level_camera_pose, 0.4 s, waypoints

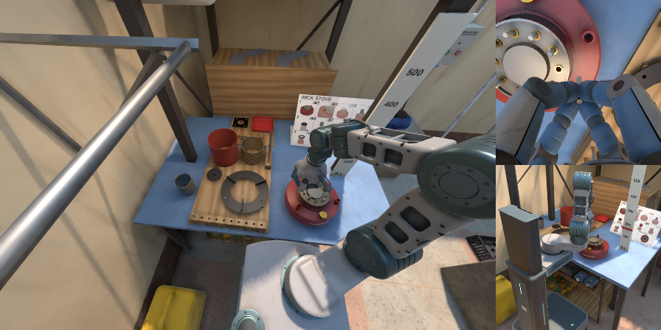R 223 603 357, -1 100 -1, -87 0 49, 2, tips 0 -9 158, 11 0 157, 0 12 158, -11 0 158. Base. Head 7 53. Camera 793, 0 79 61, 100 0 0
R556651339499600499413500549002t500500500i500500500m500500500r500500500 B500500500 E500500

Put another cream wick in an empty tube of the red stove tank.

R563655341500600499412500547000t500510494i488501493m500485492r513501493
